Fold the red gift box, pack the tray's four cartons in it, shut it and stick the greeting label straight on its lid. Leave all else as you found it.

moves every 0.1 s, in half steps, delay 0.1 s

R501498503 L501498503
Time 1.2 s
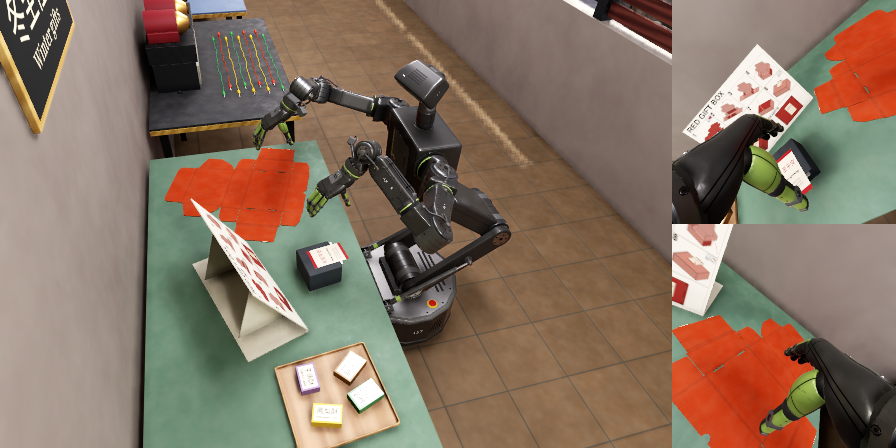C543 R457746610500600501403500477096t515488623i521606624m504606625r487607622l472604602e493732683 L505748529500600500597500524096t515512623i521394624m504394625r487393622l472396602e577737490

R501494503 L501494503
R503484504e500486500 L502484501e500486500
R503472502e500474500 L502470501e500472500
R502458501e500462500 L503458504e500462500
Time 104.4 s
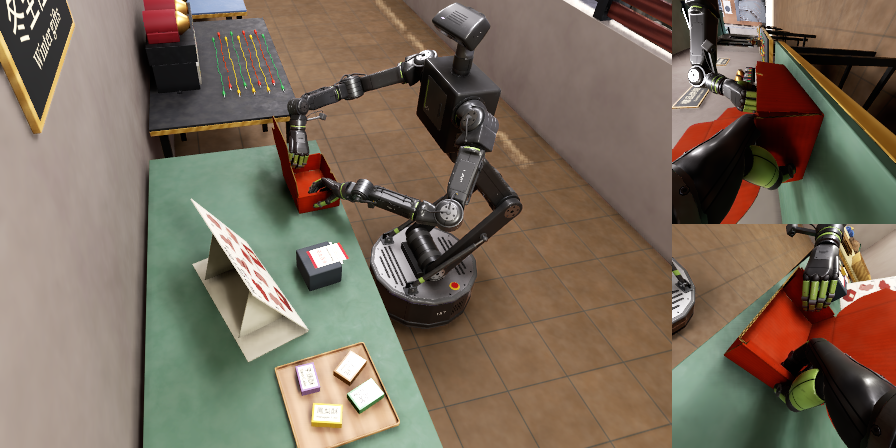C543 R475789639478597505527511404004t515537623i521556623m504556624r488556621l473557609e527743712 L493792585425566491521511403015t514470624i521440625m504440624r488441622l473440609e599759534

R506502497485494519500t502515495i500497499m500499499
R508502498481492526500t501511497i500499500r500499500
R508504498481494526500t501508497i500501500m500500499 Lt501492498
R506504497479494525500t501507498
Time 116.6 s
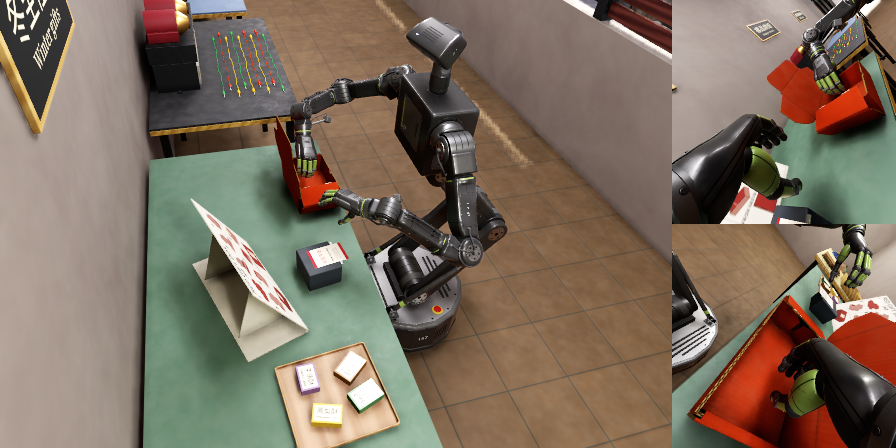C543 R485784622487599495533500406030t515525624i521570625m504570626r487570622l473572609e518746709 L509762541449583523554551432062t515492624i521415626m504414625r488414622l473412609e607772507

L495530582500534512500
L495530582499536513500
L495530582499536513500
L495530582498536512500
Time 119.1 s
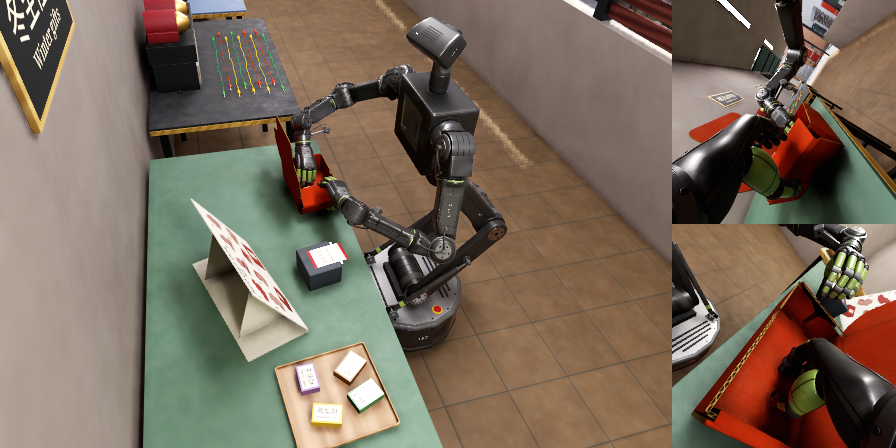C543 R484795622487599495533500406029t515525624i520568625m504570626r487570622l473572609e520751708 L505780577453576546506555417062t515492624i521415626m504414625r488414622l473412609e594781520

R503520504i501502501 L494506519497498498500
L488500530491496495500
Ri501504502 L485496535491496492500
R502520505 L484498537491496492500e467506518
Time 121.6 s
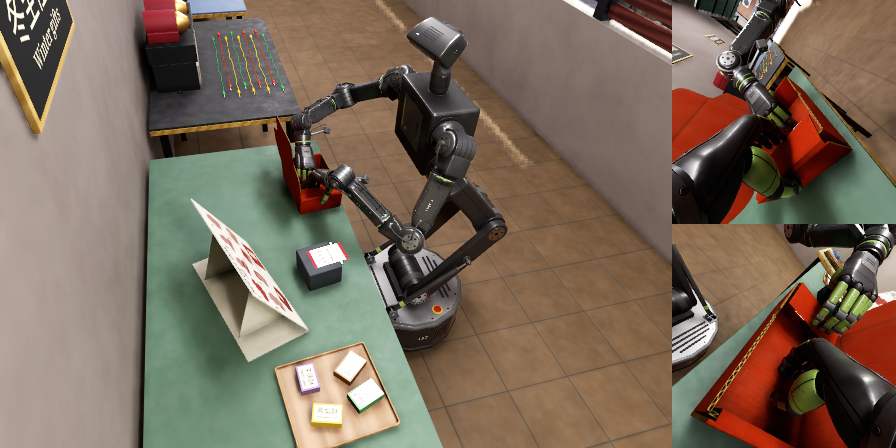C543 R484795622487599494533498405029t515525625i521569625m504570626r487570622l473572609e521751708 L497784587470595510527518406062t515492624i521415626m504414625r488414622l473412609e570778526

L495506502492498493500t501486500i500505500m500503500
Rt500499500 L491510504487496490500t502475497i500512499m500507499r500505500l500504500
L489510503484496491500t503466492i500518498m500510499
L491510504484496491500t502475493m500507499
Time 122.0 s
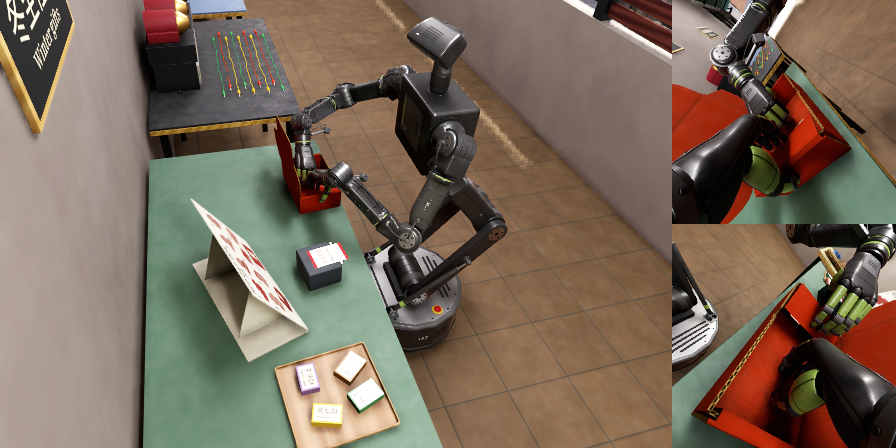C543 R484795622486599494533499405029t515525625i521569625m504570626r487570622l473572609e521751708 L496785587474596504529512405045t516479624i521420626m504418625r488417622l473416610e567776527

Rt501499500i502512503 L490512506485496489500t500479494i500512498m500510499r500507500l500507500
Rt501499500 L489514508483496490500t499489498i500504500m500506500r500510500l500510500
R503520502503500499500i502514503 L487518507480496491500t498495499i500499500m500502500
L486516504482496495500t498498500i500495501m500498501
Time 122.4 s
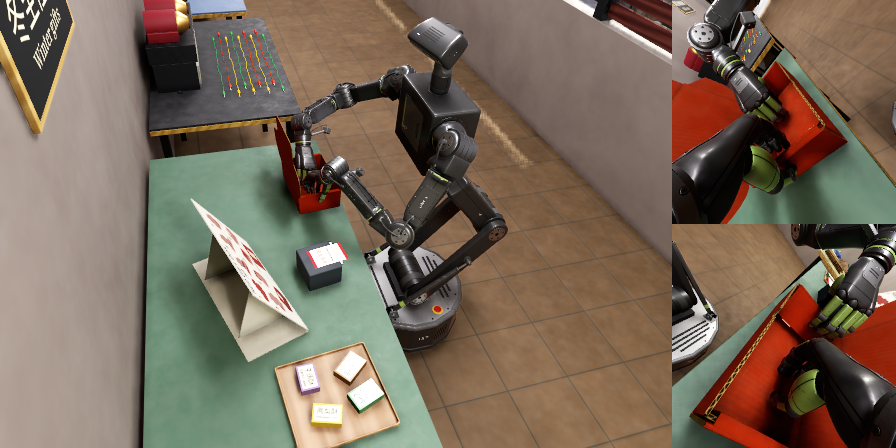C543 R484795622486599494533499405030t515524624i521567625m504570626r487570622l473572609e521751708 L495787586482598489534496406026t517473623i521433624m504430624r488427622l473425610e559773529

Rt500501500i501515502 L487512502489498496500t498500500i500494501m500497501
R503522502 L489508499494498499500t498493499i500499500m500499500
L491506495496498500500t499486497i500505499m500502499
Ri501514502 L494506494497500498500t501476493i500511498m500505499
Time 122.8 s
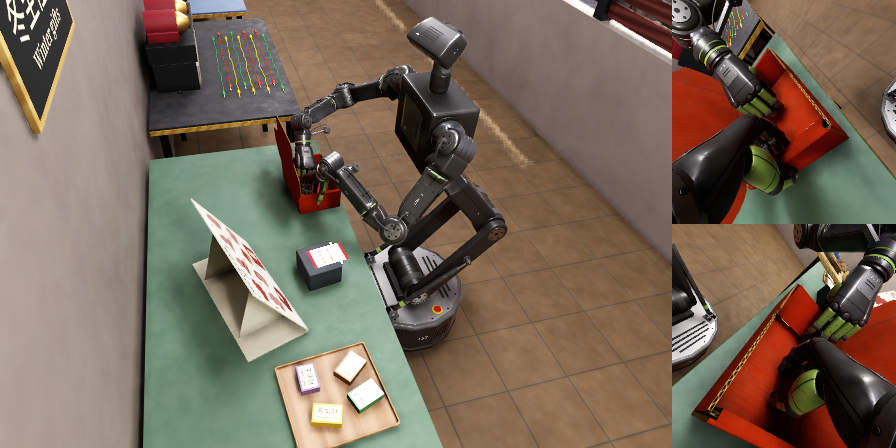C543 R484795622487599494532498405030t516524624i521569625m504570626r487570622l473572609e521751708 L493790586485597480535487407032t516475623i521428625m504428624r488429622l473427610e556772531

L496506495498500499500t502470488i499515496m500507498
Lt501473490i499511497m500505499
L495502504500500500500t501471489i500512497m500507499r500505500l500505500
Lt501473489m500506499r500506500l500506500
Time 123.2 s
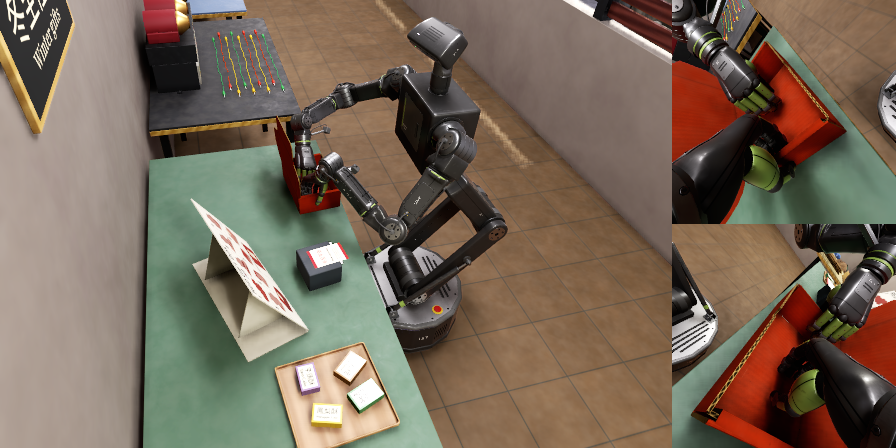C543 R484795622486599494533499405029t516525624i521568625m504570626r487570622l473572609e521751708 L493790584486597478536484408014t517466621i520439623m504435623r488430622l473427610e556772530

Ri501516502 L494502510502502501500t500473488i500510497m500506499r500506500l500507500
Ri501517502 Lt501475488i499509497m500506499r500506500l500506500
Lt502475489i499510497
Lr500503500l500503500
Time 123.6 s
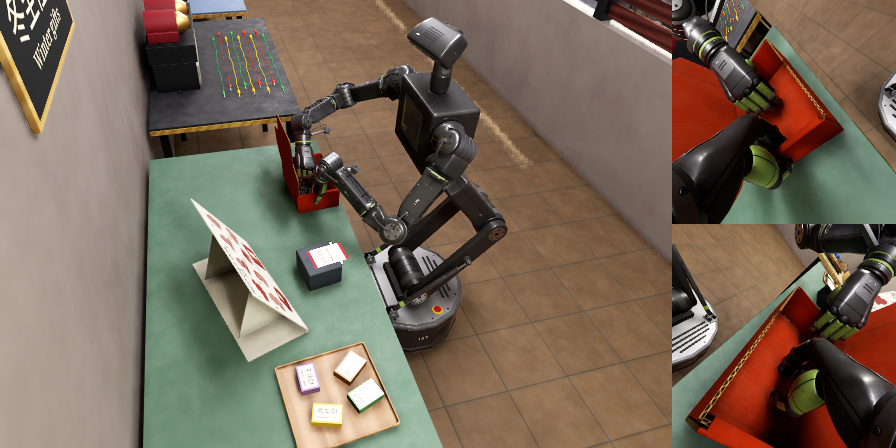C543 R484795622487599494533498405031t516525624i521571626m504570626r487570622l473572609e521751708 L492790584486597478536484408005t516461621i521442622m504441622r488437622l473435610e556772530

Ri501511501 L498502508t503474488i500511497m501505499r500502500
Ri501508501 Li500511496m501505498
Ri501505501
Ri501503501 Lt502474487
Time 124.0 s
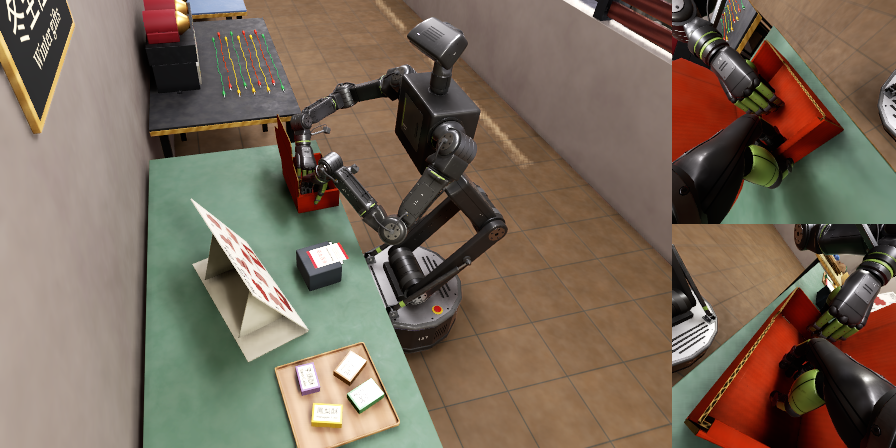C543 R484795622487599493533497406034t516525624i521578627m504570626r487570622l473572609e521751708 L492790584486597478536485408004t516461622i520442623m504441623r488440622l473438610e556772530

Ri501502500 Lm500505498
Ri501501500
Ri501499500 Li500510496
Ri500496500 L501504507501502507500t501481492i500506498m500504498
Ri500495500 L503504506503504520500t500486495i500503499m500502499
Ri500494500 L506504506502508529500t500490497i500501500
Ri500493499 L506504506503508531500t500493498i500499500m500501499e549522486
